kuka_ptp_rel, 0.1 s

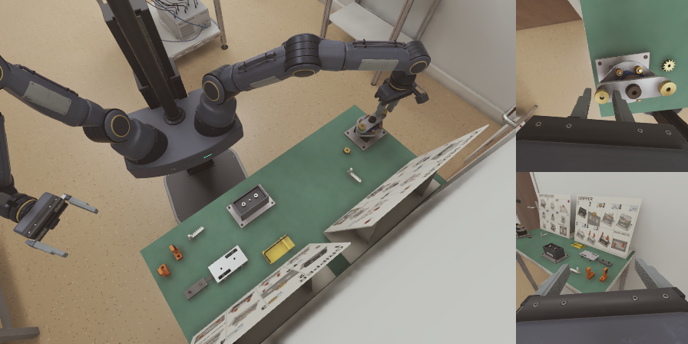R joints 36 4 -13 116 68 79 40, 406 -312 213, 68 71 -20, 73 -67 11, 110. L joints 28 42 -58 50 28 83 109, 364 680 99, 0 0 -100, -1 -100 0, 35. Torso joints 472. Base. Camera 777 53 890, -43 15 -89, 41 91 -4

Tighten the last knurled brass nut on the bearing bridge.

L: GRIP(0.5)
